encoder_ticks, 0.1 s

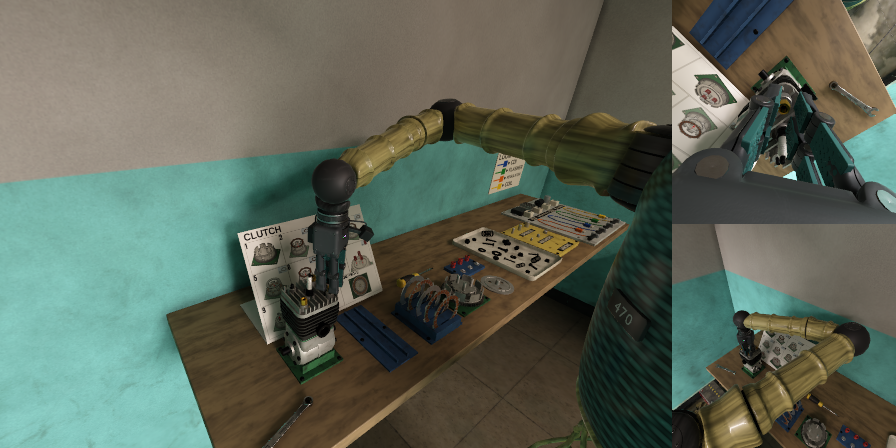R joints 94 58 76 125 86 80 73, 594 -226 233, 0 0 -100, 11 99 0, 18. Torso joints 810. Base. Camera 453 347 642, 21 -89 -41, -97 -24 4
3122,2710,2908,3470,3021,2958,2878,18,810,0,0,2048

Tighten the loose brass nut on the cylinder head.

3121,2710,2904,3469,3019,2955,2593,18,813,0,0,2048
